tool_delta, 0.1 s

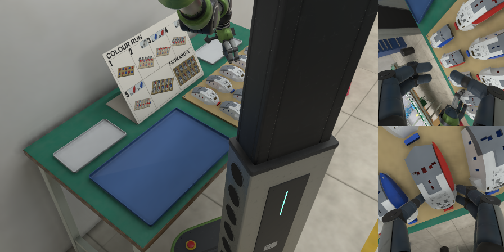R 392 1024 1347, 0 100 3, 86 -2 51, 55, tips 0 -36 145, 12 36 147, -12 35 146. L 172 890 1251, 29 78 -56, -12 61 78, 31, tips 0 25 130, 12 -23 130, -12 -23 131. Base. Camera 1050, 0 70 71, 100 0 0

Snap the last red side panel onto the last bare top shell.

R501500502500500500485t500516497i500486498m500486497 L500500500t500500500i500500500m500500500 B500500500
